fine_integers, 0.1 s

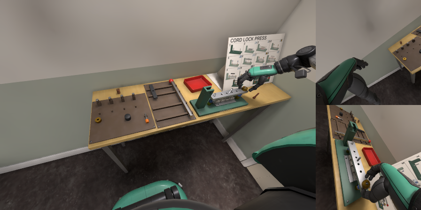R 433 -630 94, 1 0 -100, 74 68 1, 35, tips 16 21 125, 24 71 125, 6 72 125, -10 40 66, -21 39 60. L 351 349 370, 0 0 -100, -100 0 0, 96, tips 15 12 123, 21 -106 124, 4 -106 125, -13 -107 122, -28 -104 102. Base. Head -18 42. Camera 143 -26 480, 60 -23 -77, -31 -95 5
43275,-62966,9390,12617,28714,64,3548,1555,2063,12459,2413,7072,12514,616,7151,12546,-970,4026,6613,-2105,3937,5952,35078,34925,37034,22188,-22201,42,9600,1511,1202,12308,2106,-10568,12423,400,-10622,12529,-1251,-10689,12155,-2812,-10439,10220,0,0,0,-3149,7339

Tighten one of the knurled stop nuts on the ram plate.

43295,-63000,9372,12669,28720,73,3428,1537,2135,12447,2411,7076,12512,614,7081,12544,-971,4026,6612,-2173,3941,5899,35127,34906,37016,22186,-22200,34,9600,1511,1202,12308,2106,-10568,12423,400,-10622,12529,-1251,-10689,12155,-2812,-10440,10220,8,4,2,-3149,7338
